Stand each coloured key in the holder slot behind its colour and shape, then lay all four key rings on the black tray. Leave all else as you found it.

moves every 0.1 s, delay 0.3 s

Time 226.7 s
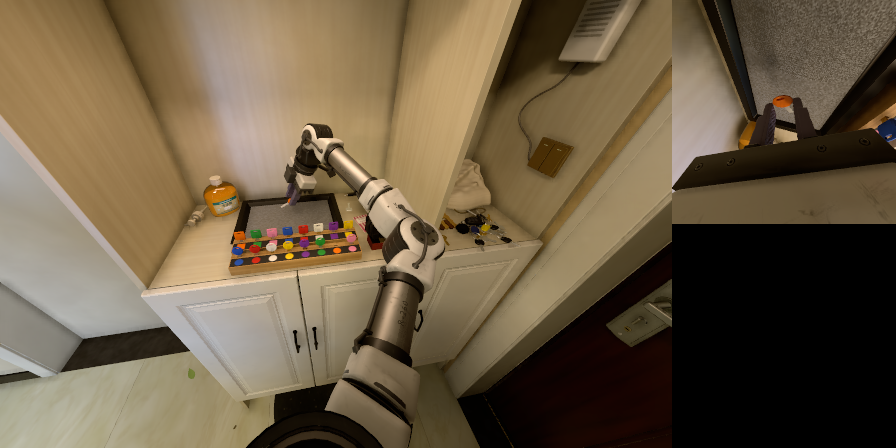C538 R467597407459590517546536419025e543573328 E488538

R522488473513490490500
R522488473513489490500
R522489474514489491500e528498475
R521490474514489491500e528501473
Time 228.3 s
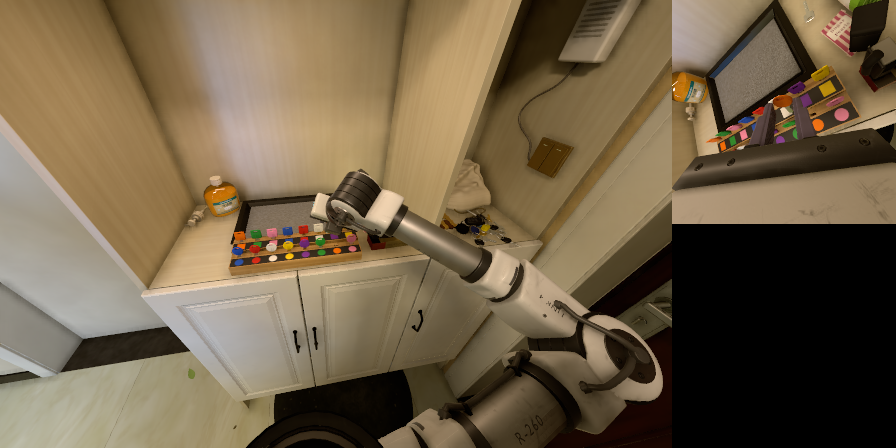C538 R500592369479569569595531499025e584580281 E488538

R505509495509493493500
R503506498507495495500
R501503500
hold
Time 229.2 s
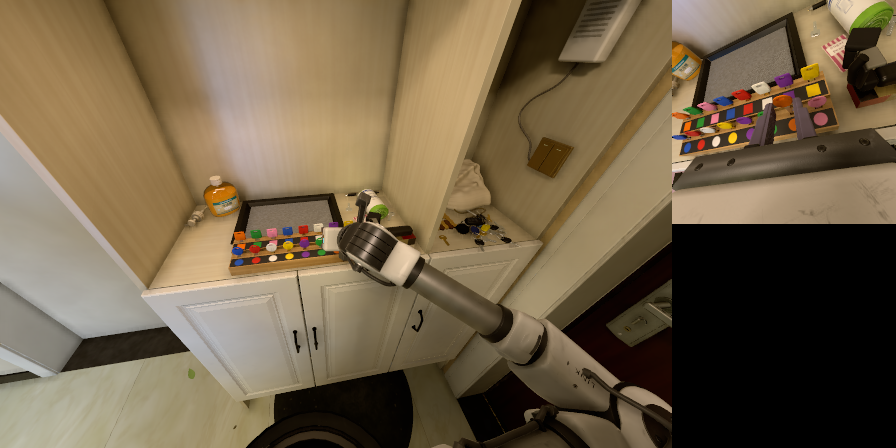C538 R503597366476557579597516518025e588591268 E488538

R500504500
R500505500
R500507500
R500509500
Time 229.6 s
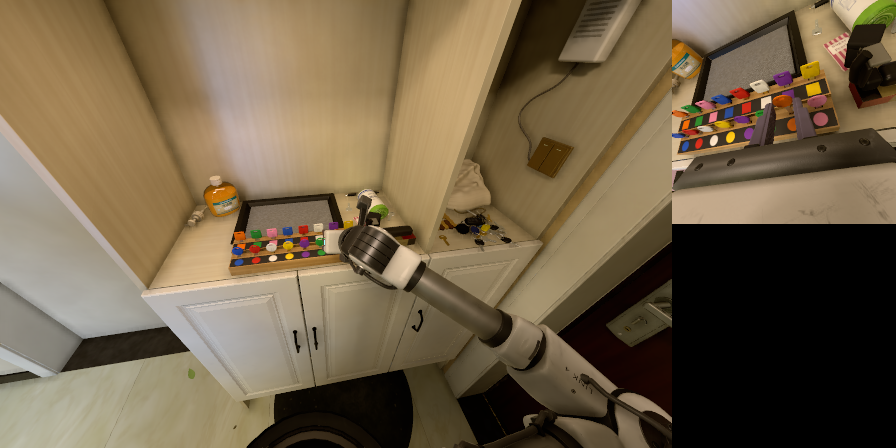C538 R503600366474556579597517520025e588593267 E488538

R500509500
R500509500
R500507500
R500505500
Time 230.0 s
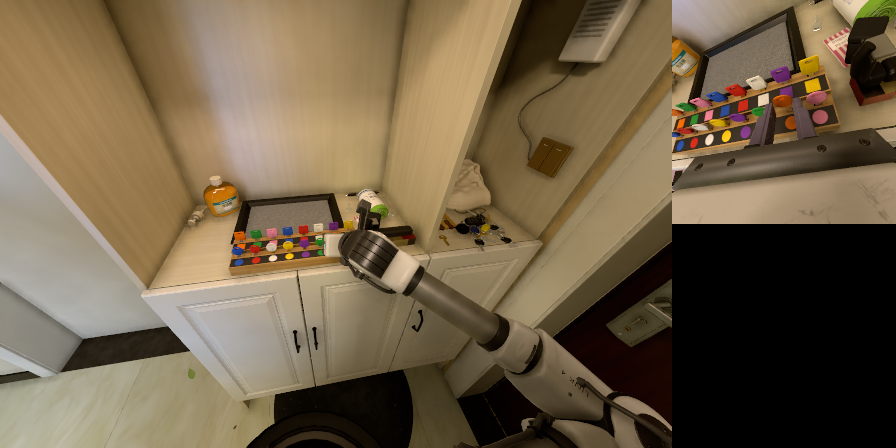C538 R503602366474556579597517520025e588595267 E488538

R500503500
hold
hold
R500500500500500500510
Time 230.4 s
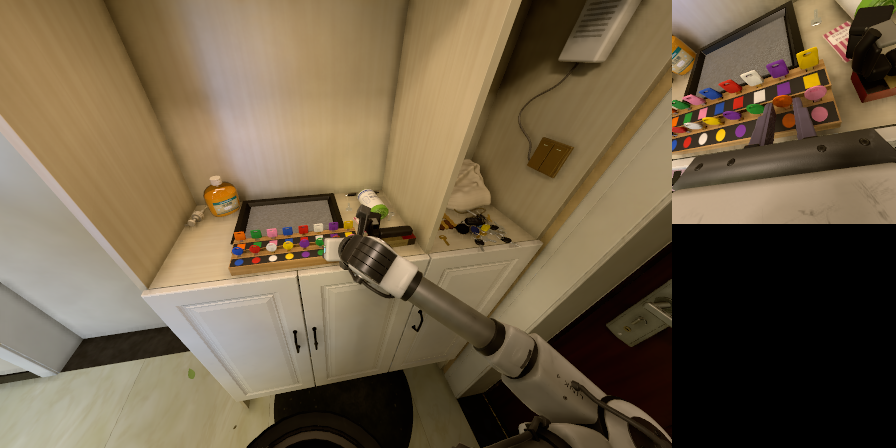C538 R503605366474556579597517520025e587597266 E488538

R500500500500500500509
hold
hold
R500499500499500500500
R500495500496499499500
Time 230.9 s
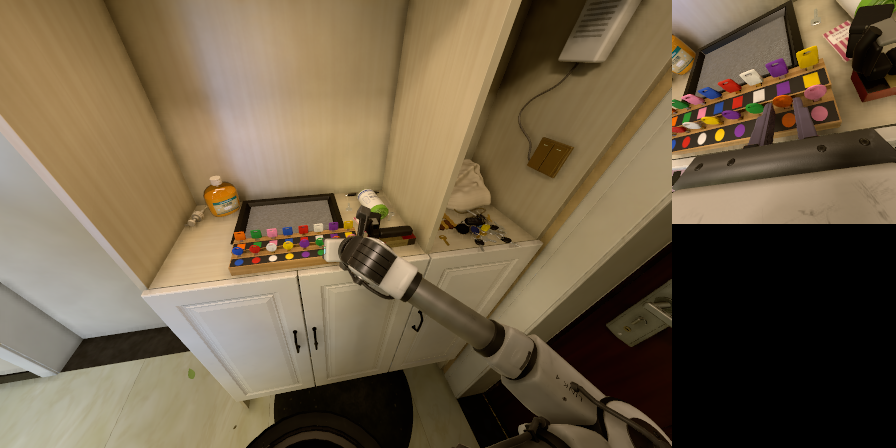C538 R503605366474556579597517520035e587597266 E488538

R500491501493499498500
R500486501489498498500
R500482502485497497500
R500479503482497496500
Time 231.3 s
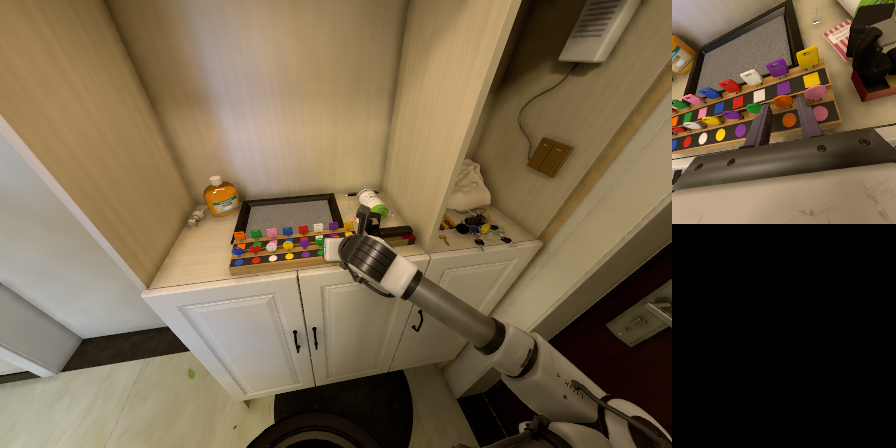C538 R503604366474559577597517520034e588593268 E488538

R499479505482497496500
R498480506482497497500
R499482505485497497500
R499486504489498498500
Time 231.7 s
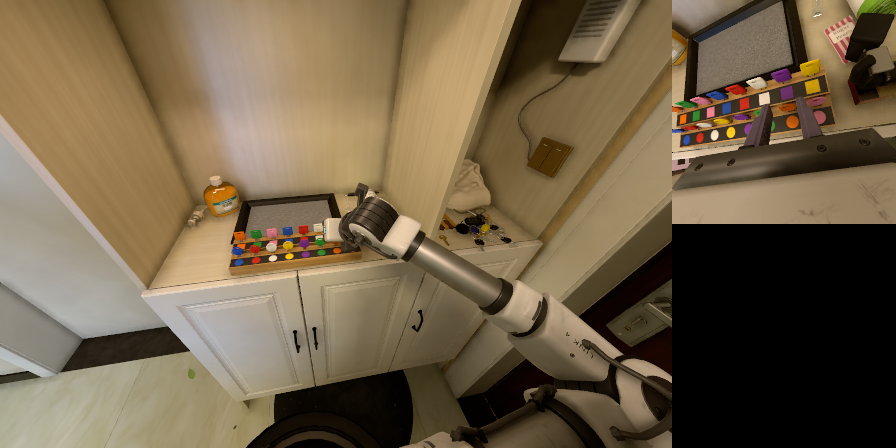C538 R503595367475577559597517520034e585576278 E488538

R499491503494499499500
hold
R500499501499500499500
hold
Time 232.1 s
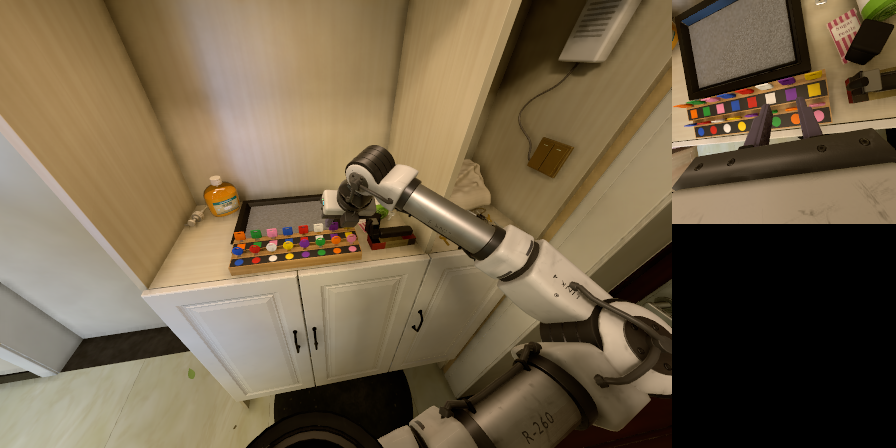C538 R503590369475586545596517520034e581568286 E488538

R500500500500500500500
R501499498500500500511
R503497494498500500500
R506493488495499499500
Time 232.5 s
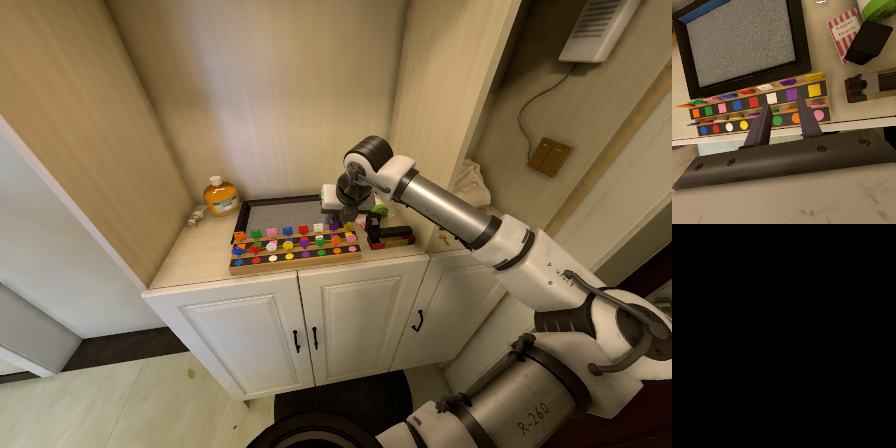C538 R503589369476587543597517520034e581567286 E488538

R511490481491498498500
R516489475489498498500
R521492470488498498500
R521496471489498498500
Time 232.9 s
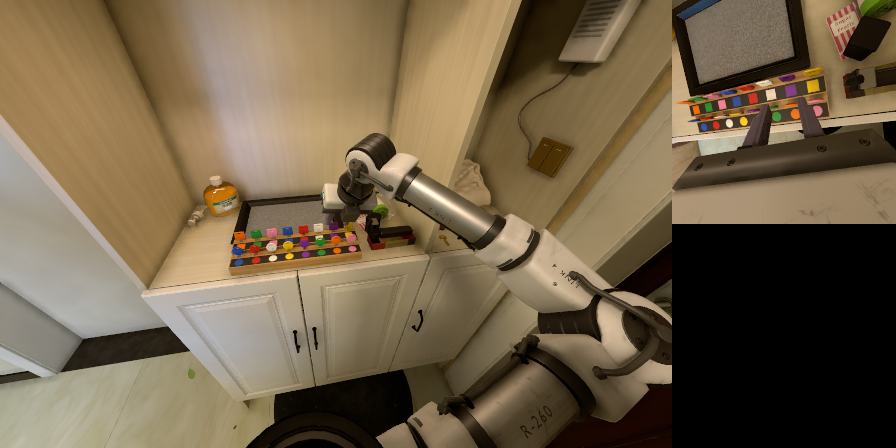C538 R504587366476589539596517520045e581565284 E488538

R518498476492499498500
R512500485495499498500
R506501493497499499500
hold
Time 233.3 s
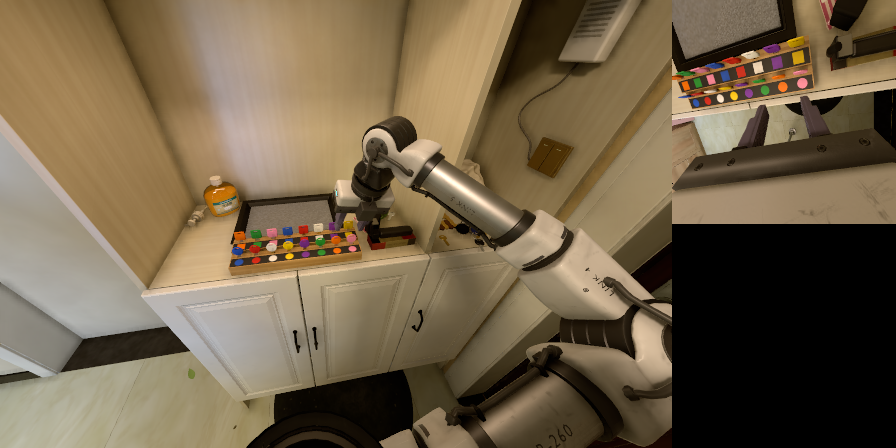C538 R512584355478594525596517520045e583563278 E488538

hold
hold
B500498500
B500491500
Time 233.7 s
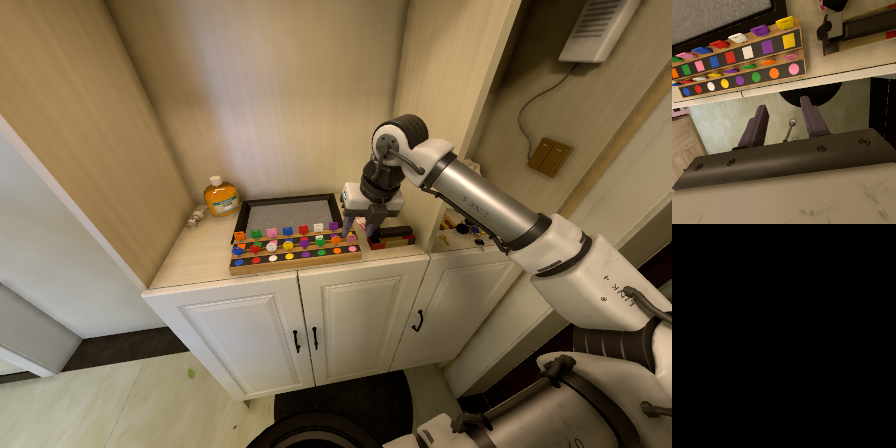C538 R515585352479595521596517520045e584563277 E488538

B500480500
B501471500
B501466500
B501465500
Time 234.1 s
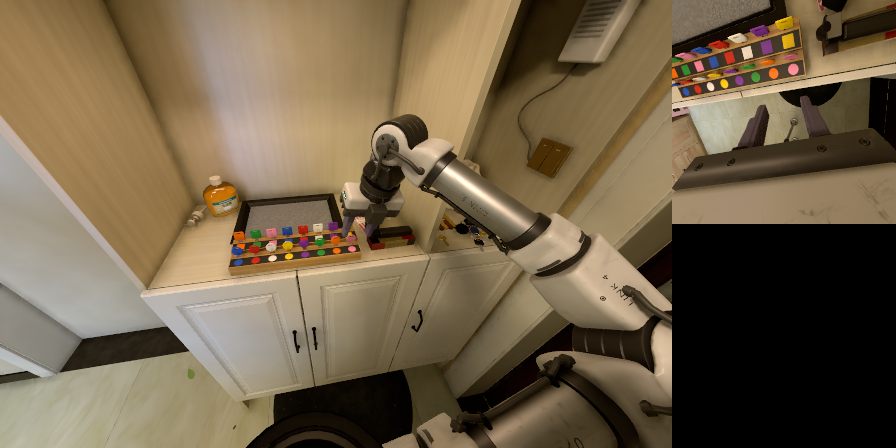C538 R515584352479595521596517520045e586563278 E488538

B501468500
B501474500
B500484500
hold
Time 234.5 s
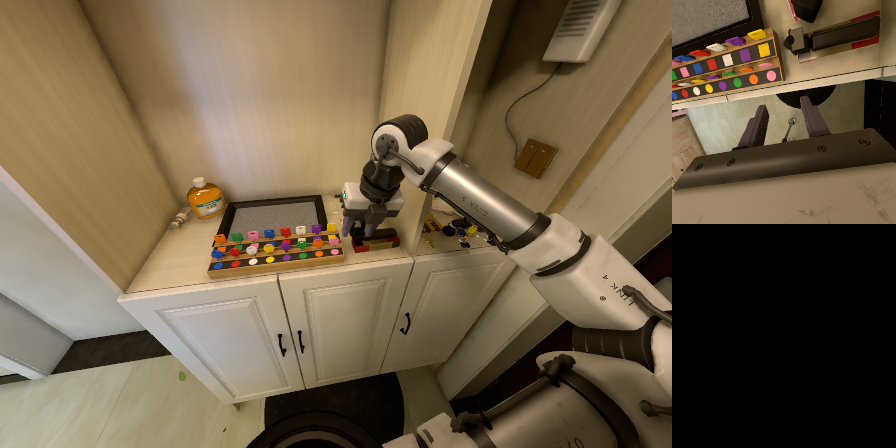C538 R515585352479595521596517520045e585563278 E488538

R498499499
hold
hold
hold
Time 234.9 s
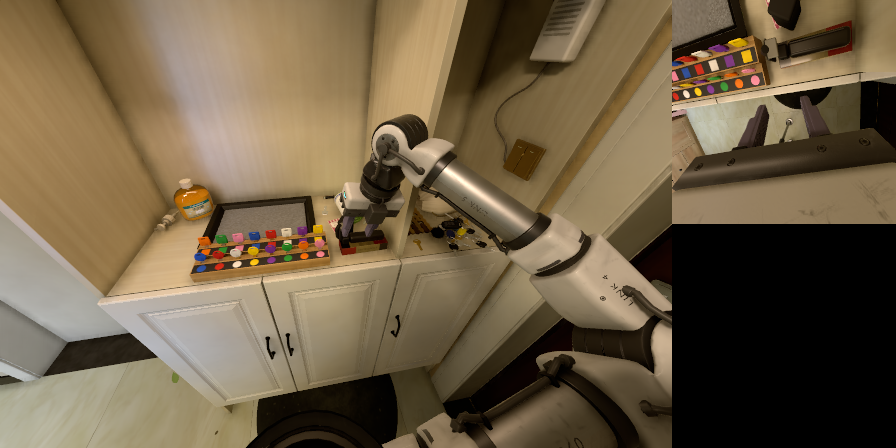C538 R515585352479595521596517520045e583563277 E488538

hold
hold
R502500498
R506500495500499500500
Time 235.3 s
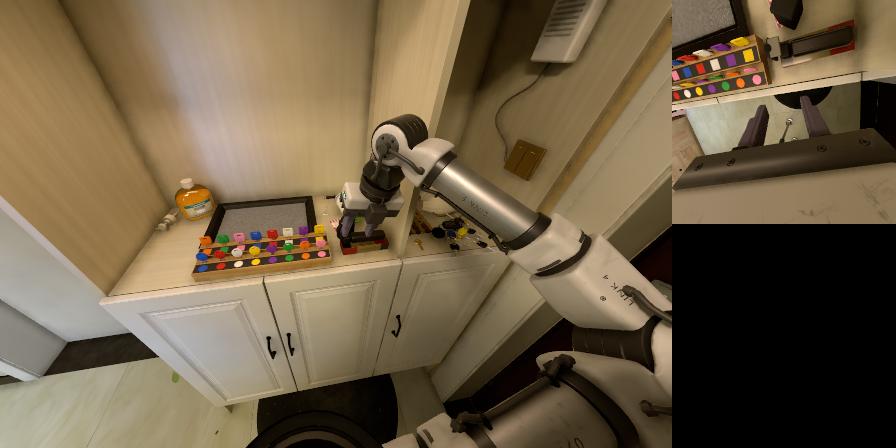C538 R515584352479595521596517520045e583563277 E488538

R512500490499498499500
R518502485499497498500
R526504481499495498500
R533506478498493497500
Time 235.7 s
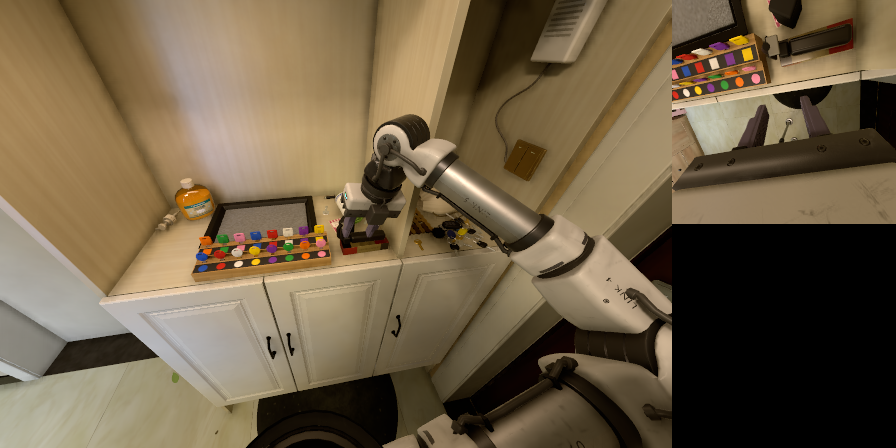C538 R516584350479595521596517521045e584564275 E488538

R542507476498492496500e508506464
R548509477498491496500e506497457
R553510484497491496500e502488457
R554510493497491496500e500489470
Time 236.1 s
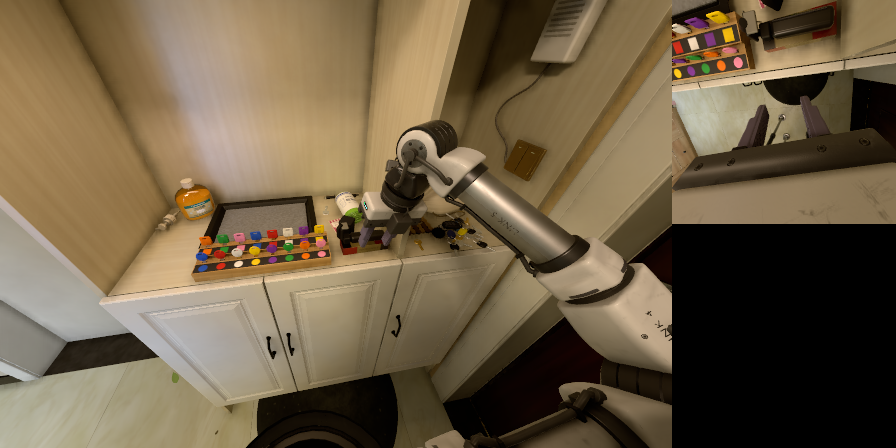C538 R528586342481597518595514528045e588568263 E488538

R552510506497491495500e498486484
R550511517498491495500e498489502
R545511529498491495500
R540511538498491495500
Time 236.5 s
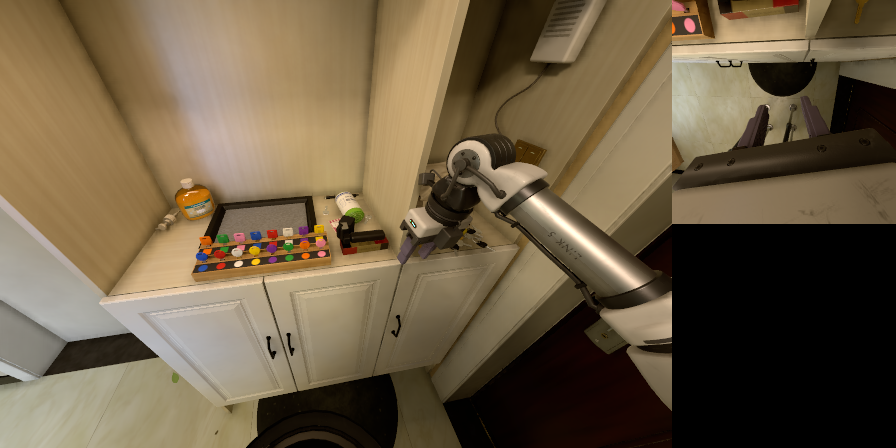C538 R549590337484598512591510540045e588564250 E488538

R534511545498491495500
R529510549498491495500
R524509551498491495500
R521509552498491495500
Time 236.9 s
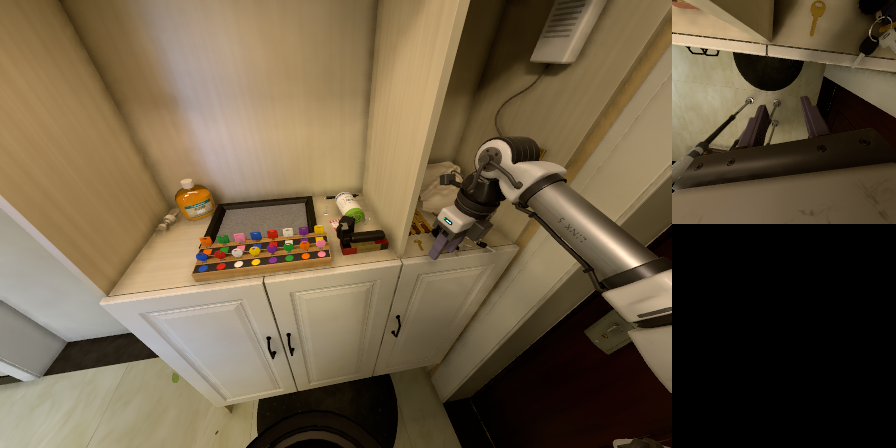C538 R567595349489599507586506551045e587563262 E488538

R517508549499492495500
R513507543499492495500
R509505535499493495500
R507503528499494496500
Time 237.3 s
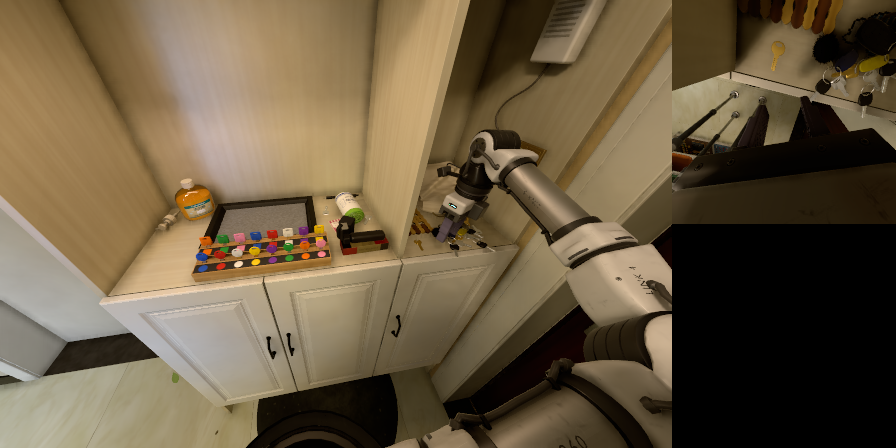C538 R578599372494600502578503563045e581562282 E488538

R504502520500496497500
R502502513500497498500
R501501506
hold
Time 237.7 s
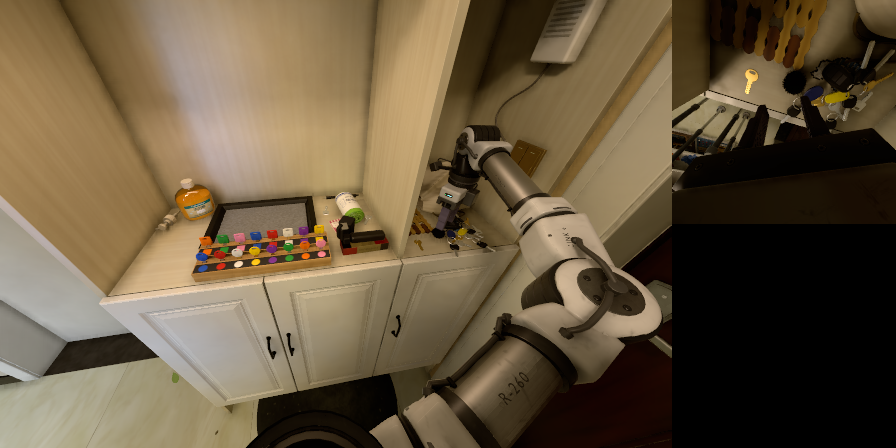C538 R581601383499600500572501569045e575562295 E488538

hold
R500507502501499500497
R501514504501498500500
R501522504
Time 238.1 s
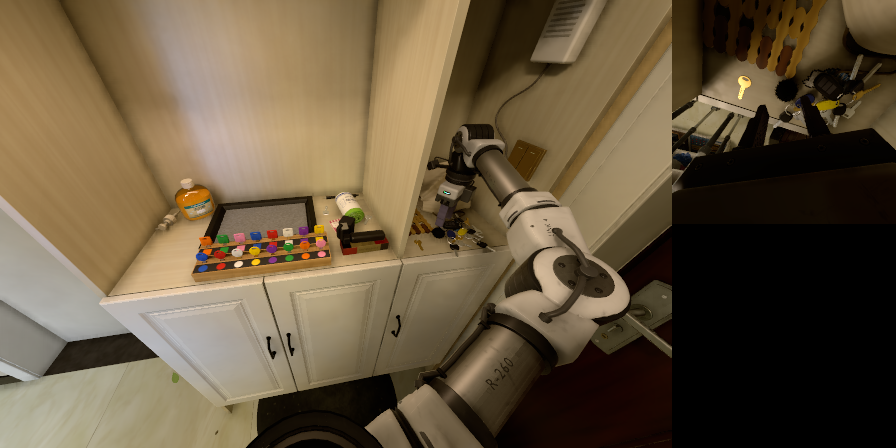C538 R582601385500600500571500570045e574562297 E488538

R500524503
R500523501
R500519500
R500512500
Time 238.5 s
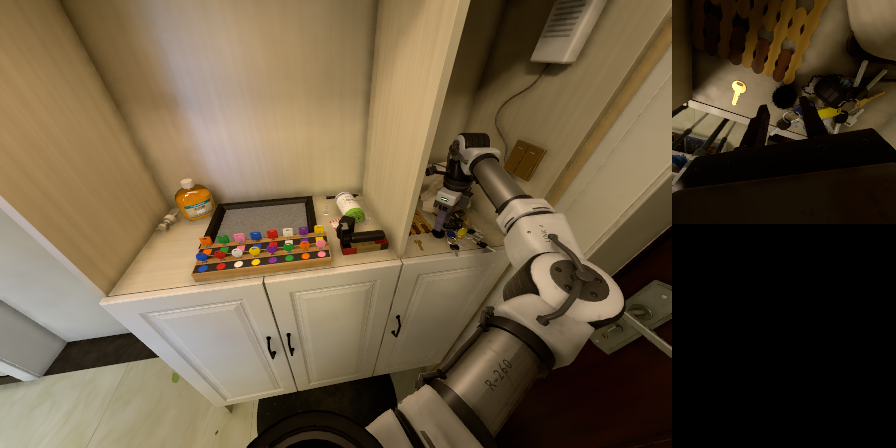C538 R582609386500600500570500572042e575566297 E488538

R500507500
hold
R500501500
hold
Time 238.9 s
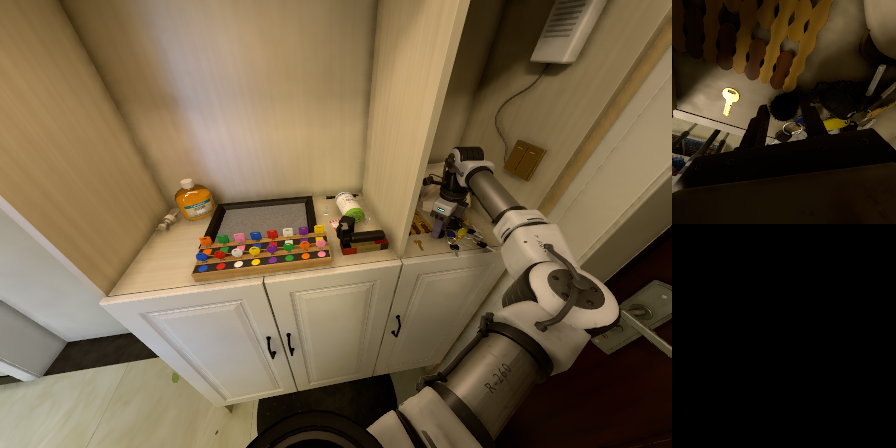C538 R582614386500600501570499572042e576568296 E488538

R500500500500500500460
R500500500500500500460
R500500500500500500460
hold
R500500500500500500466
hold
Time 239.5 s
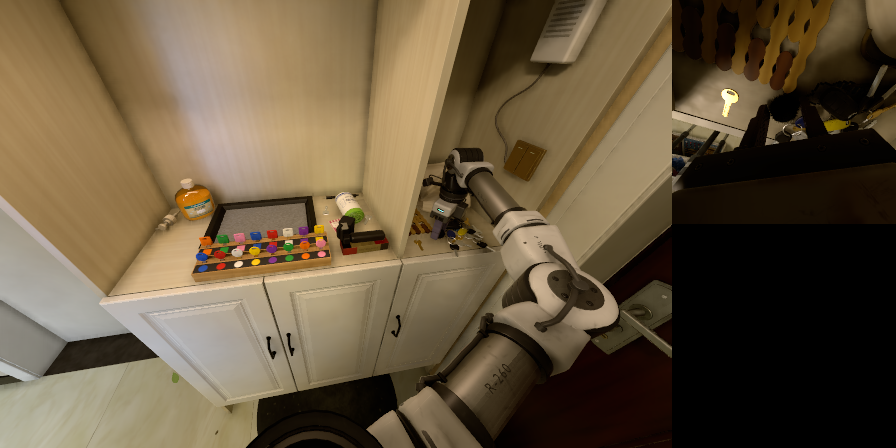C538 R582615386500600501570499572034e576569296 E488538

hold
hold
hold
hold
R500496500
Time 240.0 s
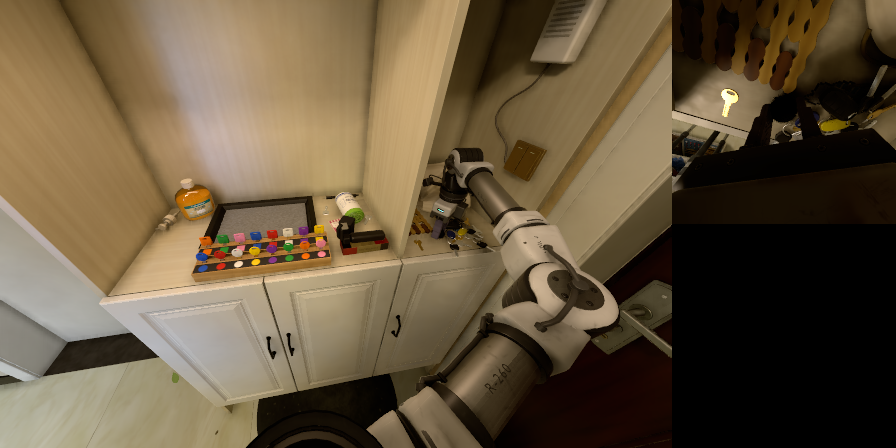C538 R582615386500600501570499572033e576569296 E488538

R501492499
R502486498
R504482497
R506475496
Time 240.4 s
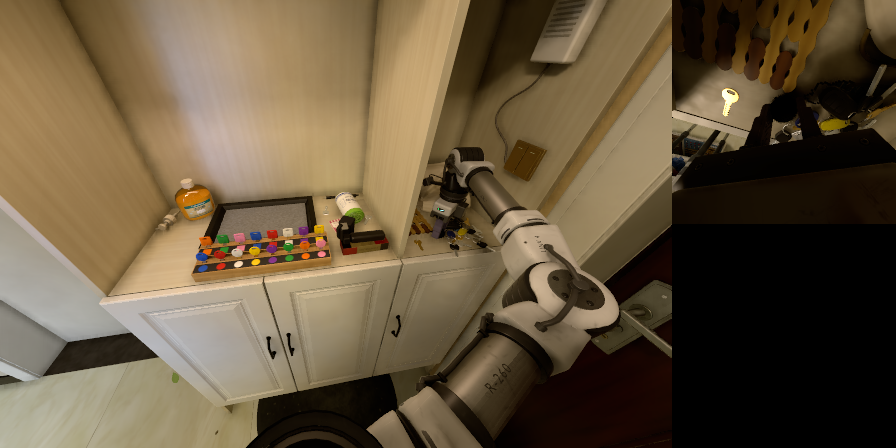C538 R582613386500600501570499572033e576568296 E488538

R507469494
R506463494
R505460495
R503462496
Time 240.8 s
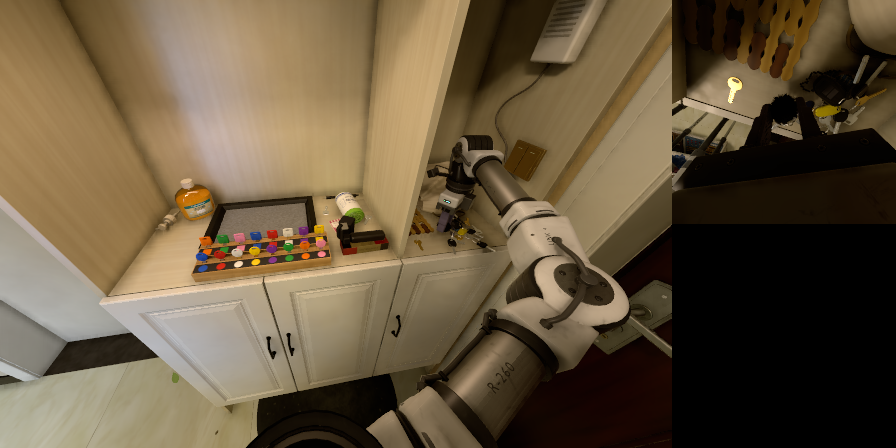C538 R584604384500600501570499572033e575563295 E488538

R502468496
R501477494
R501486494
R501493496
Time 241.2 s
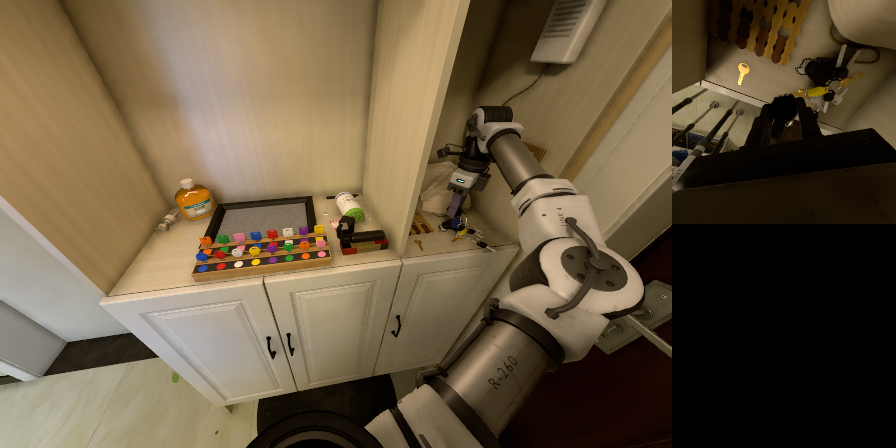C538 R586588382500600501570499572033e572556296 E488538

hold
R500500500
hold
hold
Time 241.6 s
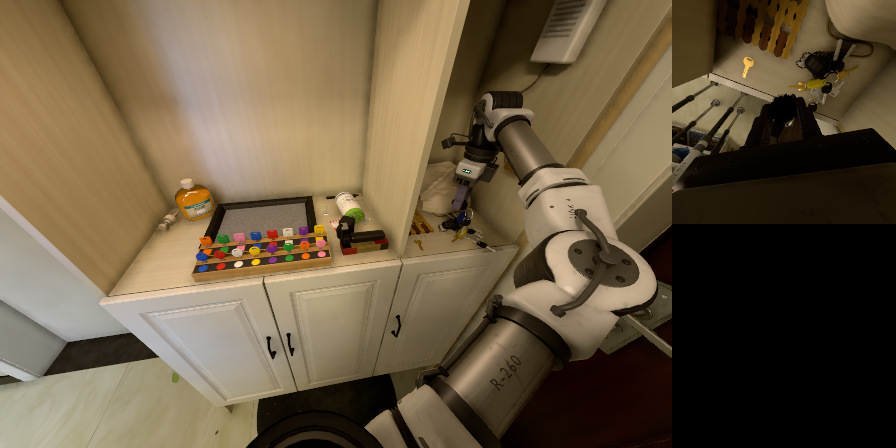C538 R586584381500600501570499572033e572554295 E488538

hold
hold
hold
R500500497501500500500
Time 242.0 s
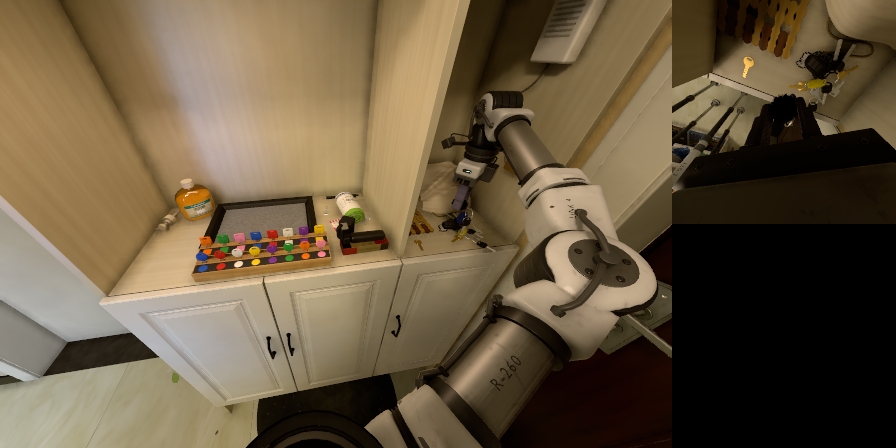C538 R586585381500600501570499572033e572554295 E488538

R498499493503500500500
R496497485506499500500
R493496476508499500500
R489494464508499500500
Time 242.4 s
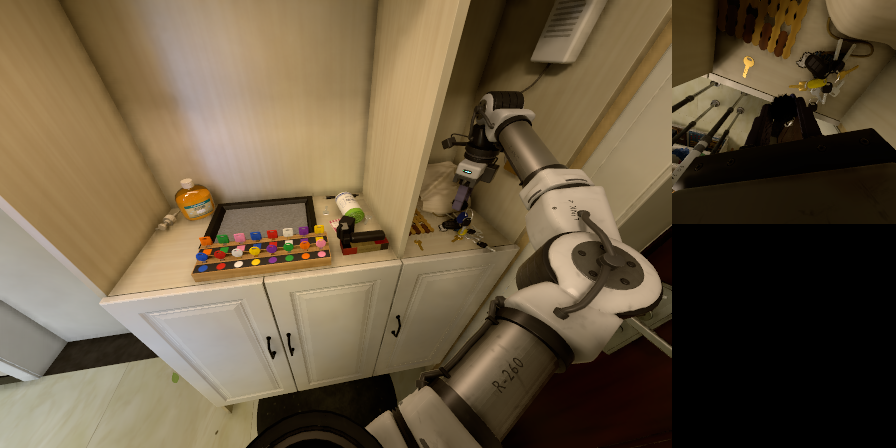C538 R586585380500600503570498571033e574554293 E488538

R484492456507500500500
R478490451506499501500
R473490450506499501500
R467490454505499501500
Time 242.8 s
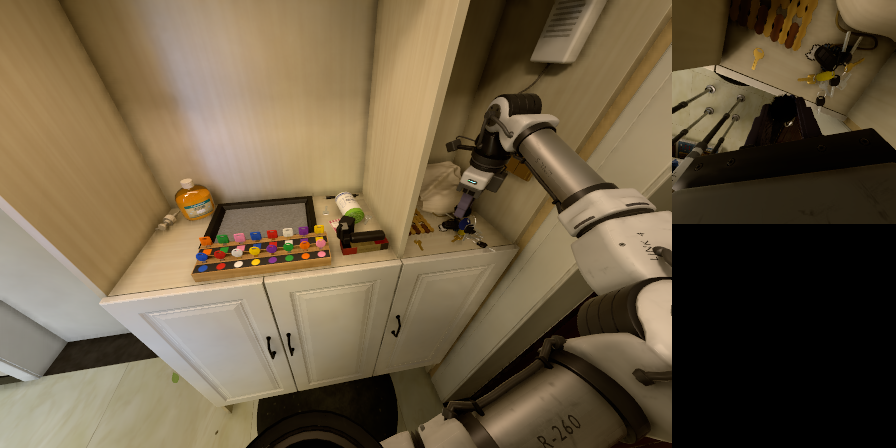C538 R582582367501599514569489571033e582554273 E488538

R460489460504499501500
R452489472504499501500
R447489485503499501500
R443490498503499501500
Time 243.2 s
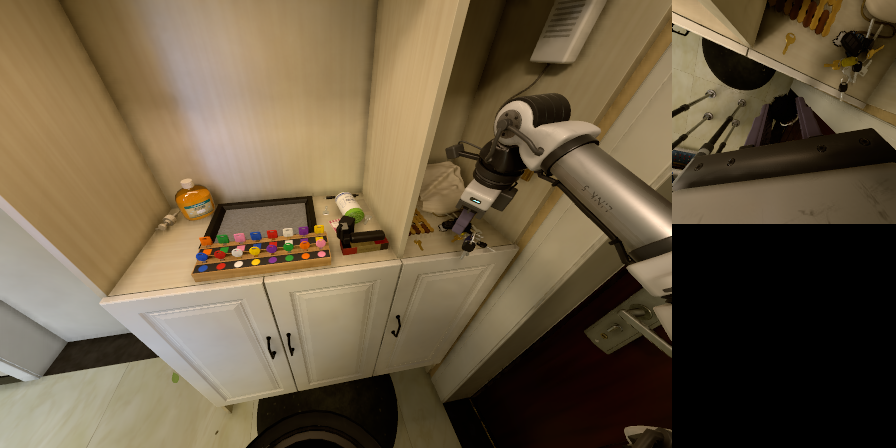C538 R569578348501598522568483571033e586555253 E488538

R442491507
R442491514502499500500
R443492518e489484538
R444493521502499501500e489495548
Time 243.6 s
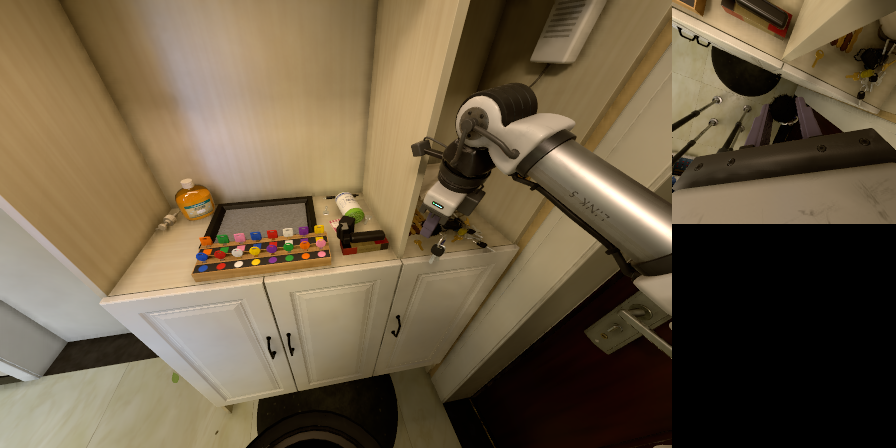C538 R546574345500596527568481571033e584550254 E488538

R445494523e486497552
R446495525e483502557
R446496525e477497555
R446497527501499501500
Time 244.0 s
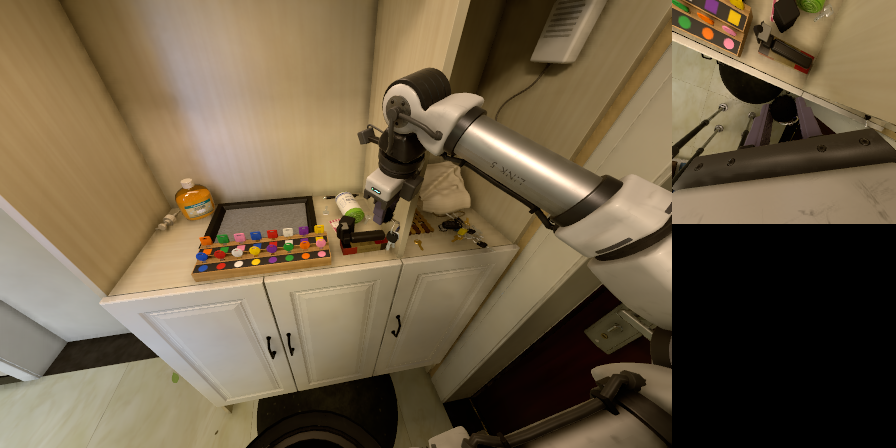C538 R523571353499596528567480571033e579546272 E488538

R447498527
R447499527e467499549
R448502528e464504550
R448505529499499501500
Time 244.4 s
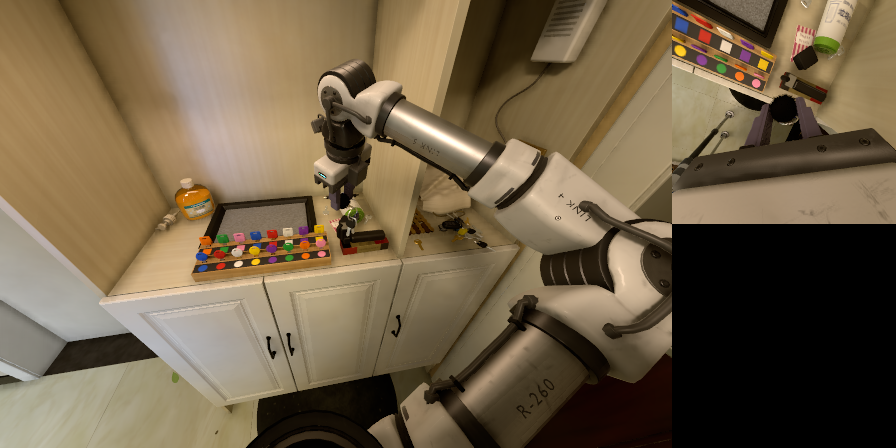C538 R501569364498596528567480572033e568542293 E488538

R448506529
R448508528
R449512527499499501500
R450516525498499501500
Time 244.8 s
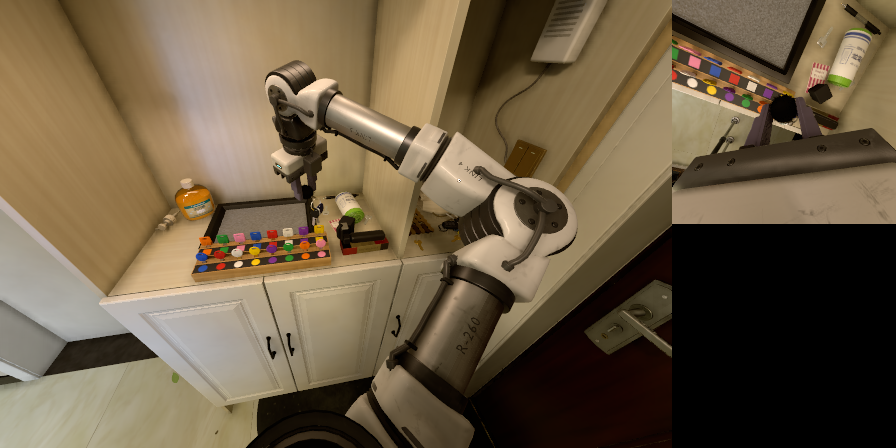C538 R479571375498596527566481573033e552543311 E488538

R450520524498499501500
R451525521497499501500
R453529518495499501500
R457531516493499502500
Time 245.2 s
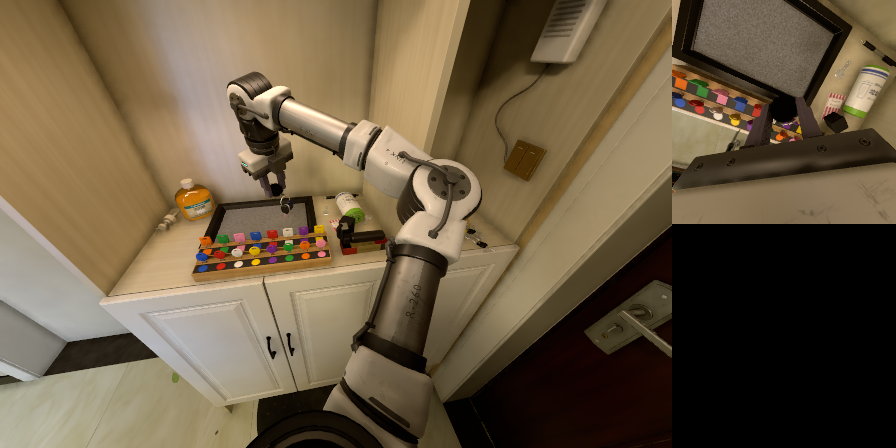C538 R456579387497597524566484574033e533544324 E488538

R462531515492499502500
R466527517494499502500
R468521520
R471514522
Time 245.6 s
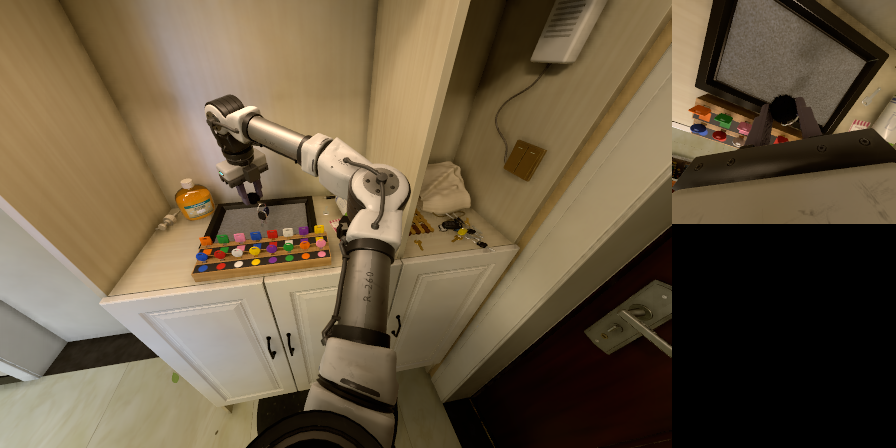C538 R440590392495599515565492576033e515551333 E488538

R472512522
R475513520
R478516518
R483519515
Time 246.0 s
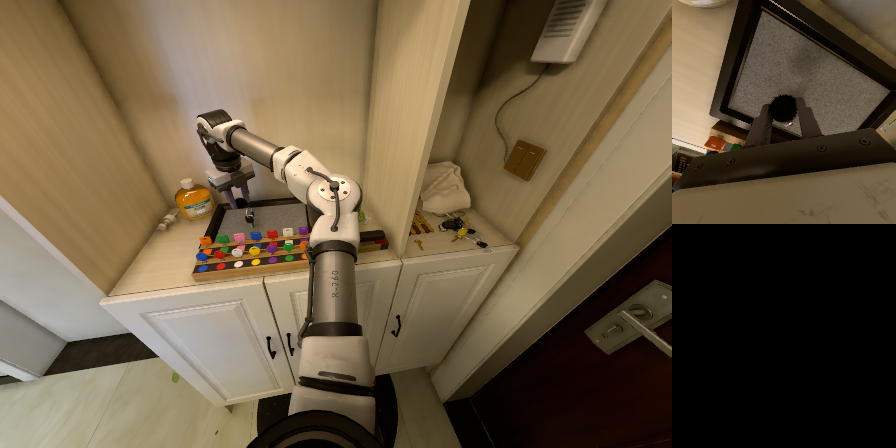C538 R427597400494599512565495576033e498556336 E488538

R485519513
R488518510
R490517507
R493515505
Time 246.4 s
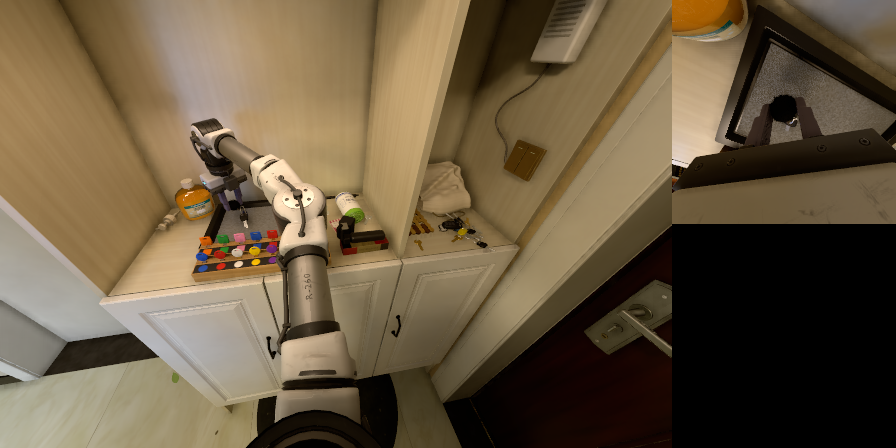C538 R418605407494599512565495576033e485561336 E488538

R495514505
R497513504
R497510503
hold
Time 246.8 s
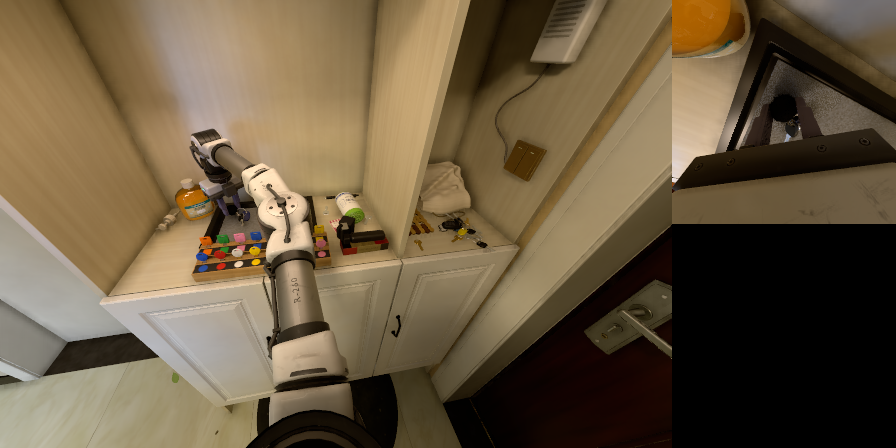C538 R416610409494599512565494576033e480565336 E488538

R499502500
hold
hold
R500501500499500500510
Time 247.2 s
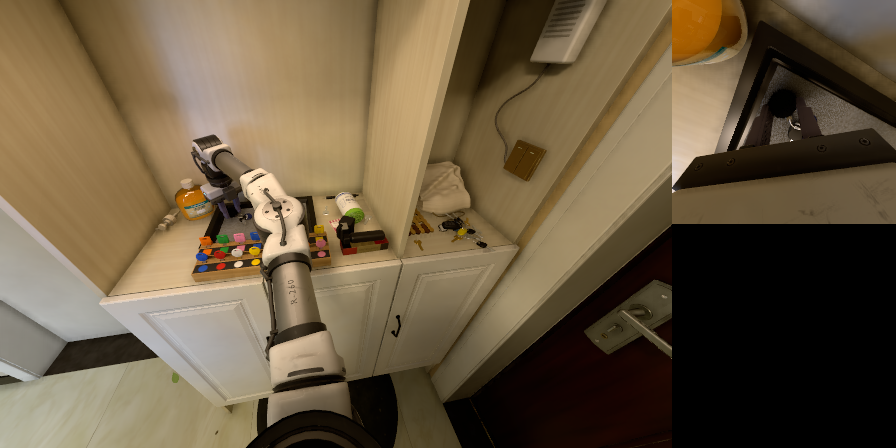C538 R415613410494599513565494576033e479566336 E488538

hold
hold
hold
hold
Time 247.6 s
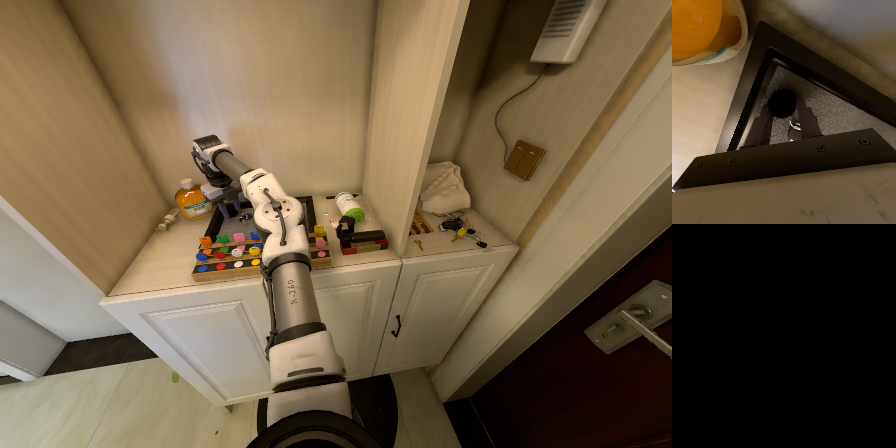C538 R415613410494599512565495576033e478566335 E488538

hold
R500497500
R500494500
R500488500
R500480500
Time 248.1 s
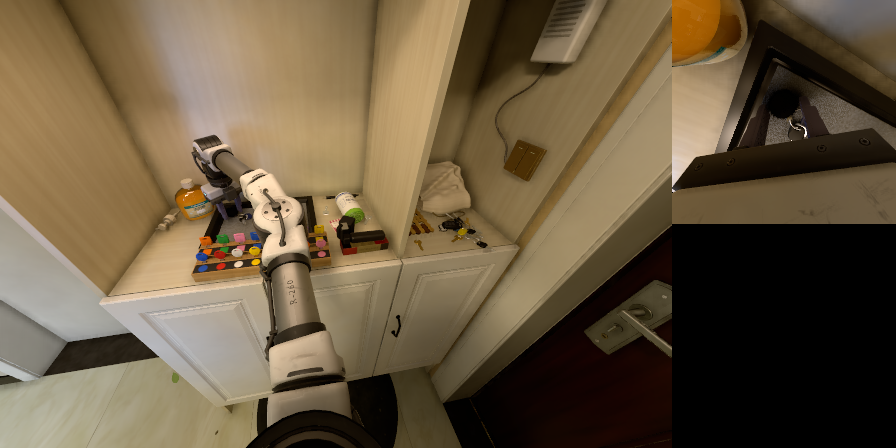C538 R415613409494599512565495576043e478566335 E488538

R504474497
R513473492500499500500
R526476486500497499500
R536478480500496499500
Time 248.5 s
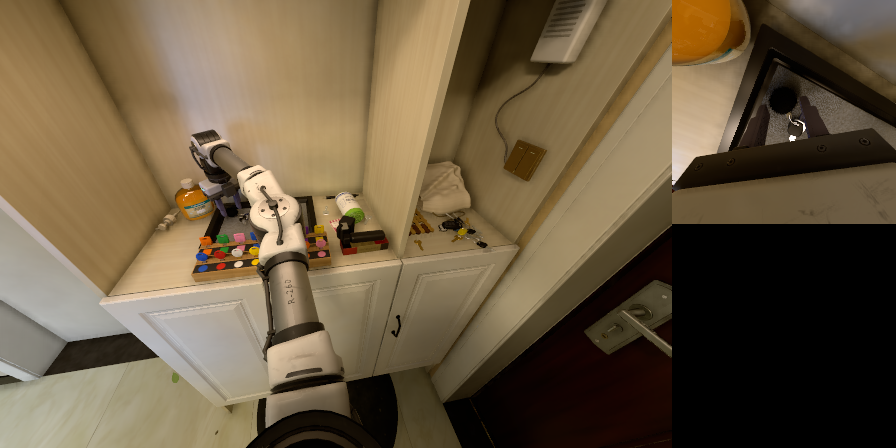C538 R415607409494599512564495576043e477563334 E488538

R543482475499495499500
R547485472499495499500
R550489471499495499500
R552490470499495499500
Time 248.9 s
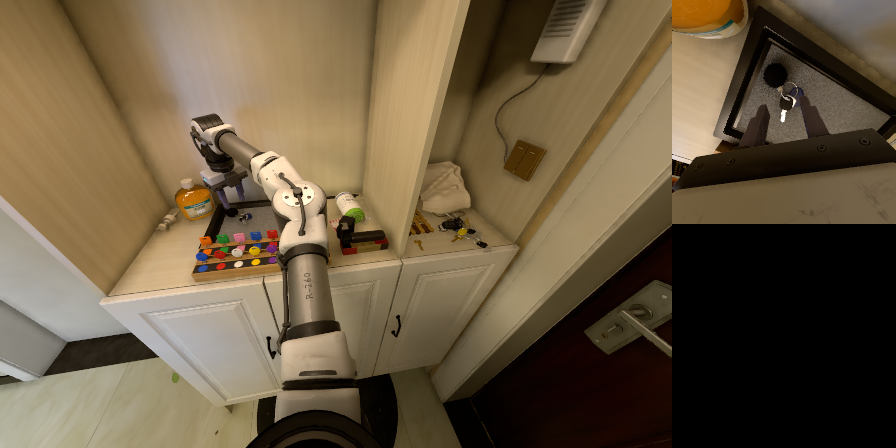C538 R426597403494599512561494579043e498556336 E488538

R552492470498495499500
R552493470498495499500e555498482
R552494470498496499500e553500479
R552494470499496499500
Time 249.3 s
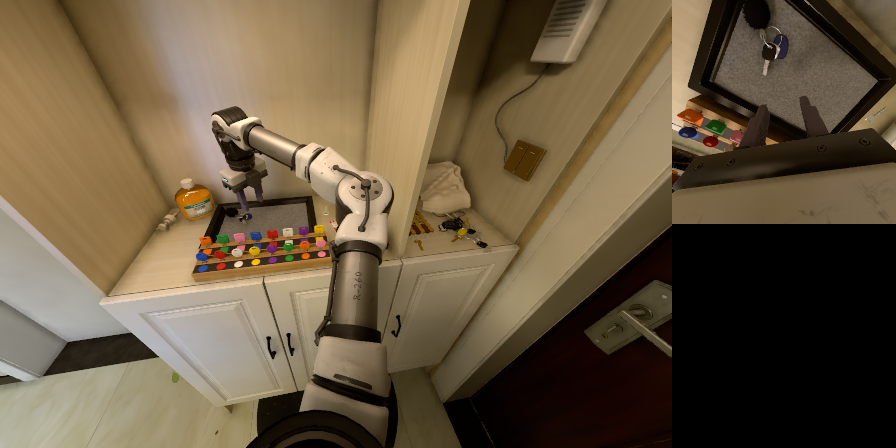C538 R446592391495599512555493583043e524552331 E488538

R552495470499496499500
R553496470499496499500
R553497471498496499500
R553498471498495499500
